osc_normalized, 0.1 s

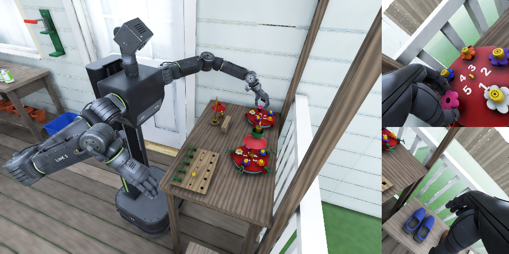R 402 -379 249, 0 0 -100, 99 17 0, 81, tips 13 -10 103, 18 89 104, 3 90 105, -11 90 102, -24 88 86. L 579 542 79, 2 0 -100, -100 1 -2, 31, tips 13 -17 104, 20 -61 105, 5 -61 104, -9 -36 47, -18 -35 43. Base. Camera 711 -630 774, -38 68 -62, 88 48 0

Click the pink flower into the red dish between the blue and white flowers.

[0.000, 0.000, 0.000, 0.000, 0.000, 0.000, -1.00, 0.000, 0.000, 0.000, 0.000, 0.000, 0.000, 0.000, 0.000, 0.000, 0.000, 0.000, 0.000, 0.000, 0.000, 0.000, -0.001, 0.001, -0.018, 0.000, 0.000, 0.000, 0.59, 0.000, 0.000, 0.000, 0.000, 0.000, 0.000, 0.000, 0.000, 0.000, 0.000, 0.000, 0.000, 0.000, 0.000, 0.000, 0.000, 0.000, 0.000]
